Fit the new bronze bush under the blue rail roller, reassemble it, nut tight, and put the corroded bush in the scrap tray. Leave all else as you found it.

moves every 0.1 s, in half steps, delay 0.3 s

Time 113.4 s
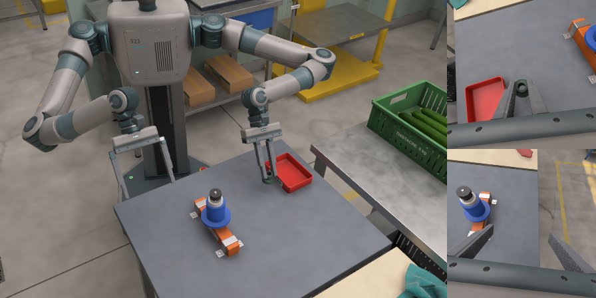C540 R448711459526581447410500456128e357698510 L548736504524582448409500459026e593680598

L538562533
L512566514
L503554506
L500530504
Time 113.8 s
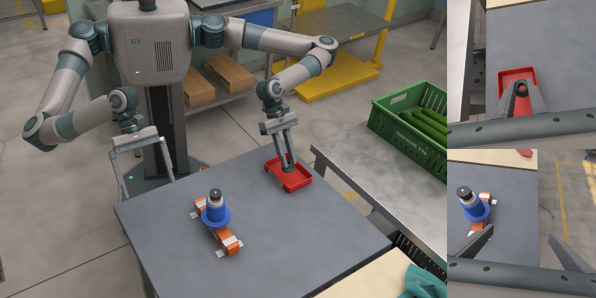C540 R448711459526581447410500456128e357698510 L561739513529582451414500449026e596679611

hold
hold
hold
hold
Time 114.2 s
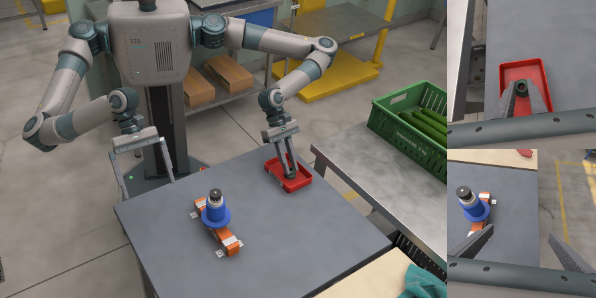C540 R448711459526581447410500456128e357698510 L562748514529582451414500448026e596681612

L498496500500498500516
hold
hold
hold
L498488502
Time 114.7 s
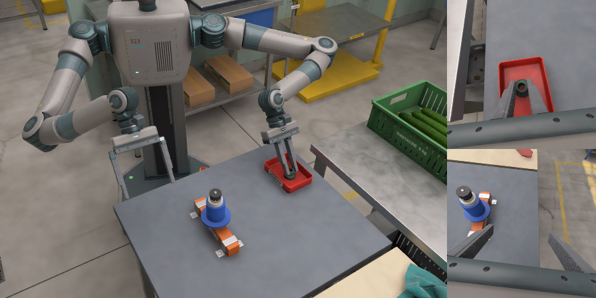C540 R448711459526581447410500456128e357698510 L562748514530582452415500448042e596681612

L498470502
L493440505500500498540e504476498
L490410513500500500540
L483388524500500500531
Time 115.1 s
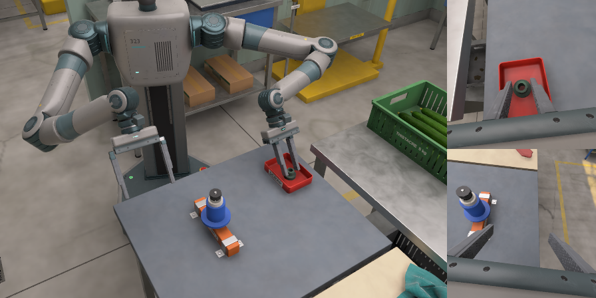C540 R448711459526581447410500456128e357698510 L562745514530582452415500448044e596681612

L475378539
L470378549
L468384551
L470400547
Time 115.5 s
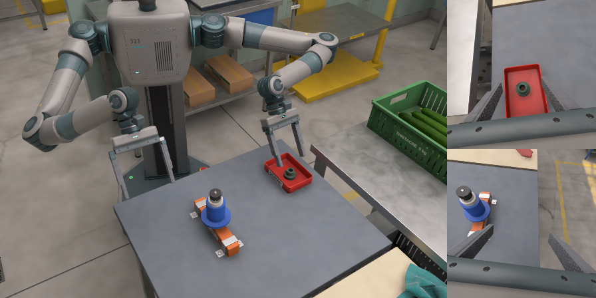C540 R448711459526581447410500456128e357698510 L559728518530582452415500448090e597675613

L477422538500500498500
L485448524
L490472513
hold
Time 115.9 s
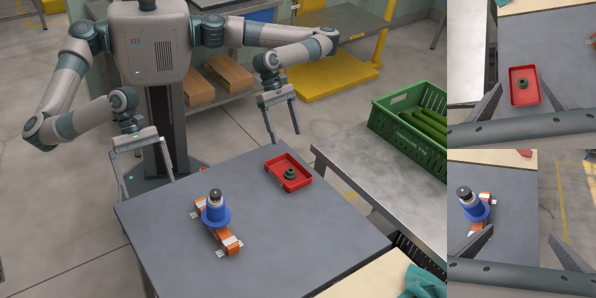C540 R448711459526581447410500456128e357698510 L555712525530582451415500448090e597670614

hold
L498496502
hold
hold
